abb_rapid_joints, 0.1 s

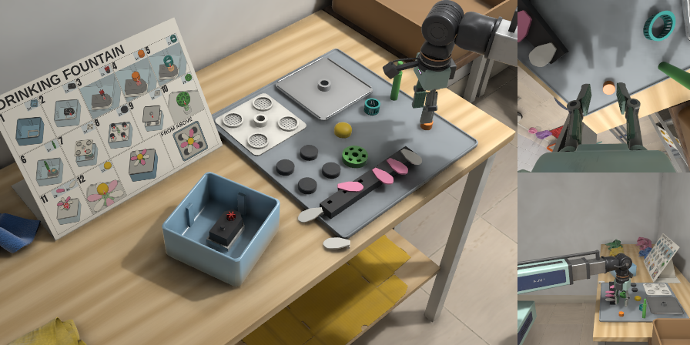R joints 68 91 60 62 0 -91 -38, 273 -538 72, 1 0 -100, -50 -87 0, 42. Torso joints 596. Base. Camera 1320 125 1109, -45 -52 -72, -76 65 0
MoveAbsJ [67.6,91.3,59.8,62.0,0.3,-91.1,-37.7], vmax, fine, tool0;
g_MoveTo 41.9;
Set_torso [595.7];
Set_base [0.0,0.0,0.0];

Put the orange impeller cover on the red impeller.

MoveAbsJ [69.7,89.7,53.9,56.1,0.0,-89.5,-39.8], vmax, fine, tool0;
Set_base [0.1,0.0,0.0];
